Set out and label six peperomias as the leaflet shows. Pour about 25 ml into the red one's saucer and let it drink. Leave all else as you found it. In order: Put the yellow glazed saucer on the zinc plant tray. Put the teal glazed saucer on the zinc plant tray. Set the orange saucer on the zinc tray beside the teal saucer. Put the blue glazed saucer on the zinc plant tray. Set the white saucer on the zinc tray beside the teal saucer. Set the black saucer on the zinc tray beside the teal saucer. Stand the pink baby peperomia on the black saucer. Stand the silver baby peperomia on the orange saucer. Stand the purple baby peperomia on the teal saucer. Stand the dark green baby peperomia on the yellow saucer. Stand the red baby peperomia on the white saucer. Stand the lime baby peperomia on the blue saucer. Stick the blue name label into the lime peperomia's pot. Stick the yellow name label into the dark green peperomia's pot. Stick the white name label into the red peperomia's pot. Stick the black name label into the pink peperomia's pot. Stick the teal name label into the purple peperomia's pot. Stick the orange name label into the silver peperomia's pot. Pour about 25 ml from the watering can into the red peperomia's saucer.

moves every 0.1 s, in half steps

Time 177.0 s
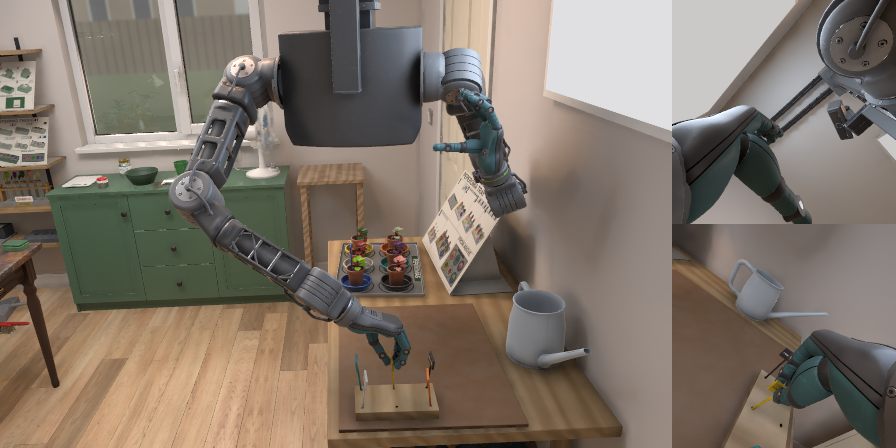C521 R519666490519598499598481500002t515539626i521555626m504556626r488558621e418588533 L554550522411458481456590508096t515512623i521394624m504394625r487393622e598590618

Rt500504498i500498499m500499499r500492500
Rt501509497i500496498m500499499r500493500
Rt501511496
Ri499495498m500497499r500497500
Ri499494498
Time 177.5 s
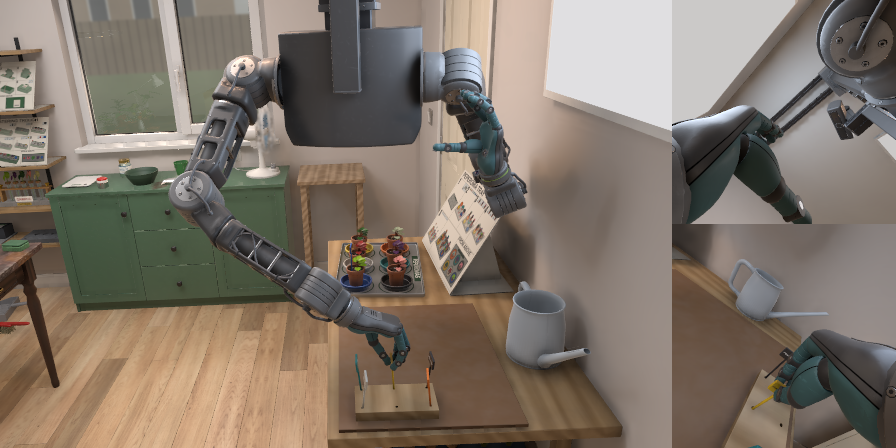C521 R519667490519598499598481500001t515540625i521556626m504556626r487550622e418588533 L554550522411458481456590508096t515512623i521394624m504394625r487393622e598590618

Rm501497498
hold
hold
hold
R501498498
hold
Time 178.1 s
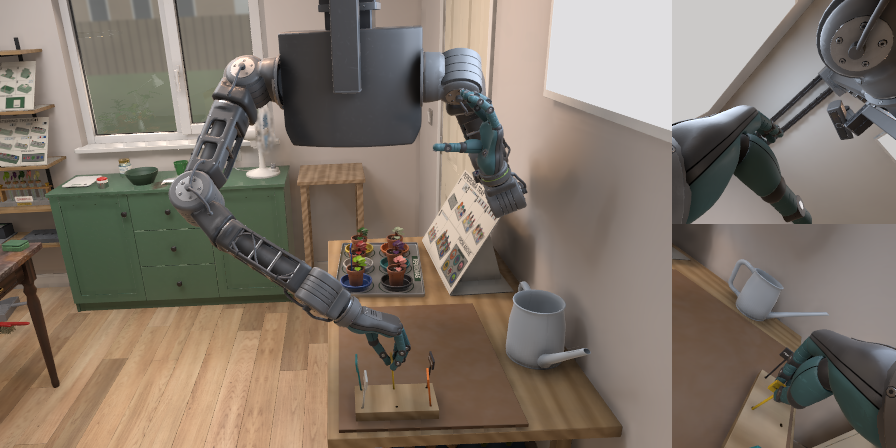C521 R519666490519598499598481500000t515541625i521555626m504556625r487549622e418588533 L554550522411458481456590508096t515512623i521394624m504394625r487393622e598590618

hold
hold
R499480498
R496460499e481478488
R493442515e466468488
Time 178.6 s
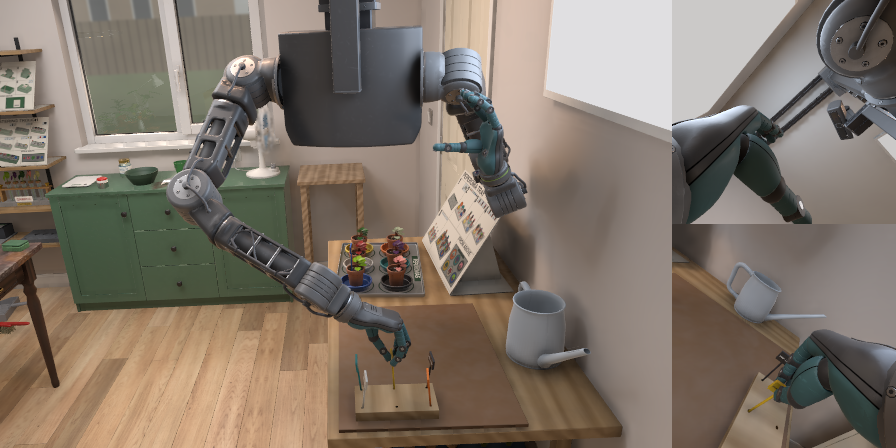C521 R519662489519598499598481500000t515541625i521555626m504556625r487549622e416586531 L554550522411458481456590508096t515512623i521394624m504394625r487393622e598590618

R494442540e456468495
R495456574e450478508
R495474601
R493484615
R494486617502502501500
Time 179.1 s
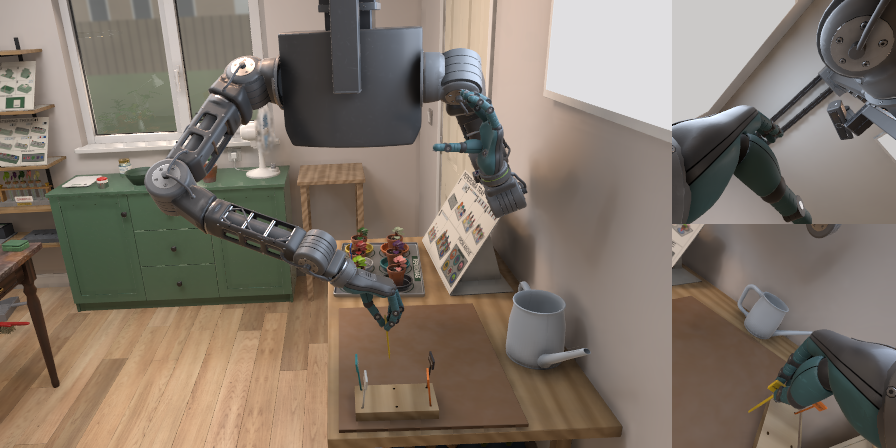C521 R518653508519598499598481500000t515541625i521555626m504556625r487549622e404582535 L554550522411458481456590508096t515512623i521394624m504394625r487393622e599590618

R493488615501502502500
R494486617
R493486615
R493486615500502500500
R493486615499502502500
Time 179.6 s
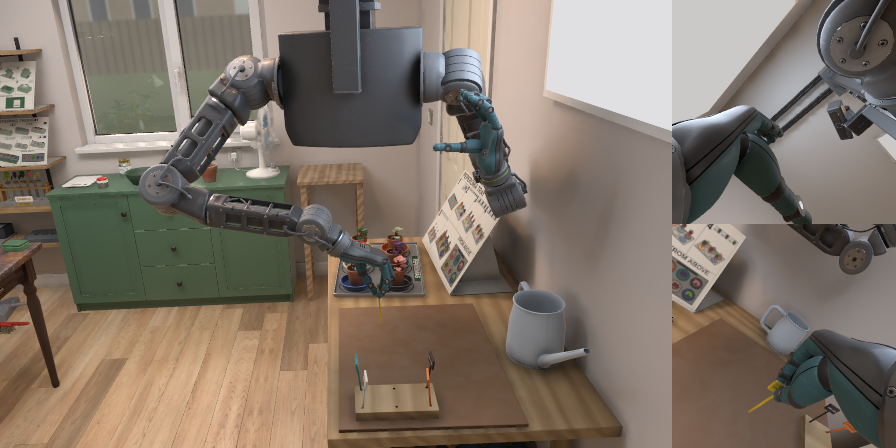C521 R516649538518598499598482499000t515541625i521555626m504556625r487549622e396588550 L554550522411458481456590508096t515512623i521394624m504394625r487393622e599590618

R495486615
R493488615501500502500
R493488615
R493486615501502502500
R495486615
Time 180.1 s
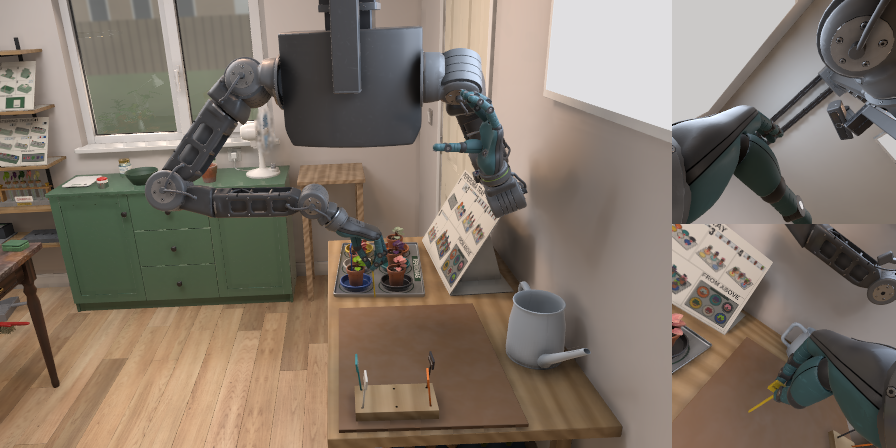C521 R514645567517599499599483497000t515541625i521555626m504556625r487549622e392594570 L554550522411458481456590508096t515512623i521394624m504394625r487393622e599590618

R494486617
R492488617
R493486615499502502500e494496582
R493486615e497492580
R495486615e496490582
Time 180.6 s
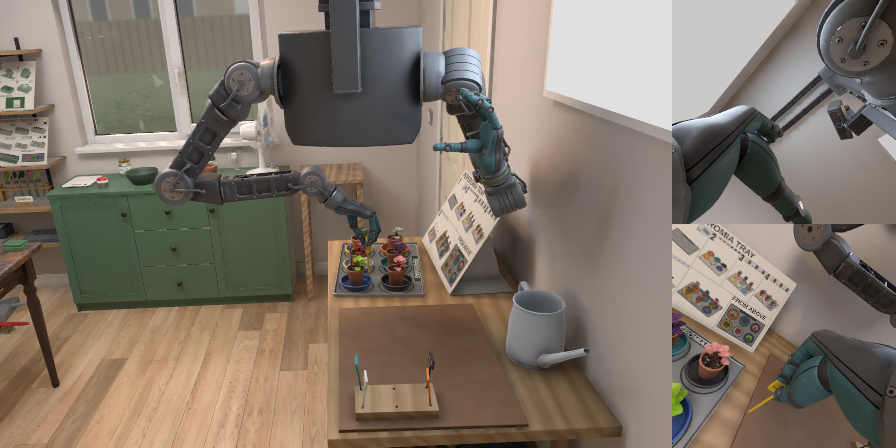C521 R512641596516599499599484496000t515541625i521555626m504556625r487549622e391594592 L554550522411458481456590508096t515512623i521394624m504394625r487393622e599590618

R493488615e496486582
R493488615499502502500e497480579
R493490615e499476573
R492494617e503476568
R492500617e504478562
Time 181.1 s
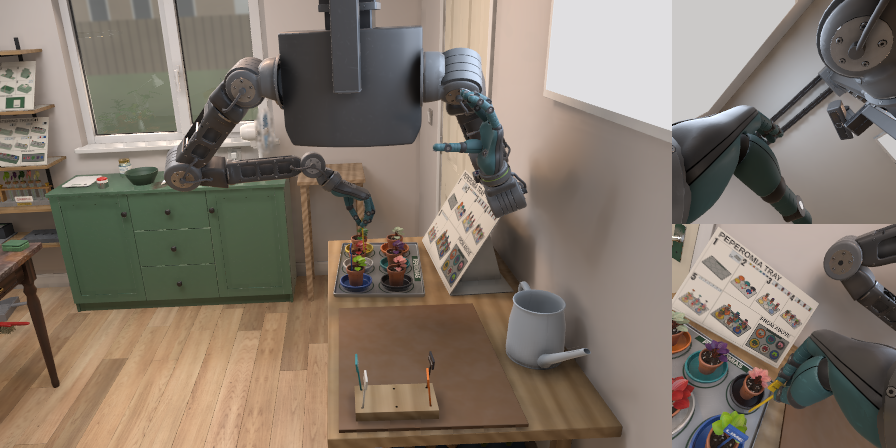C521 R511638626515599498599485495000t515541625i521555626m504556625r487549622e390590611 L554550522411458481456590508096t515512623i521394624m504394625r487393622e599590618

R492502617501500502500e507478559
R493502615501502502500e513480554
R495500615e517484549
R492502617500502500500e520486546
R493502615499502502500e522490544
